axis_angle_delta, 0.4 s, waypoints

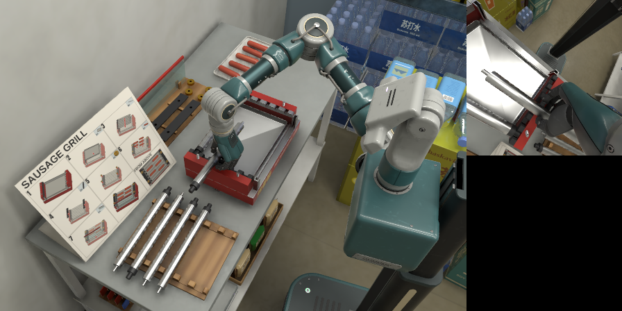R 493 -141 153, 52 -7 -85, -84 15 -52, 20, tips 16 31 124, 21 65 125, 4 66 125, -13 65 122, -28 63 110. Base. Camera 214 621 1196, 18 -58 -79, -95 -30 1

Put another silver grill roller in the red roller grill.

position: 1.6 -12.8 -0.6; rotation: -0.15 -0.97 -0.18 5.2; gripper: 0.5; thumb: 0.0 1.7 -0.5; index: 0.0 -1.0 -0.3; middle: 0.0 -0.3 -0.1; ring: 0.1 -0.4 -0.2
base: 0.0 0.0 0.0
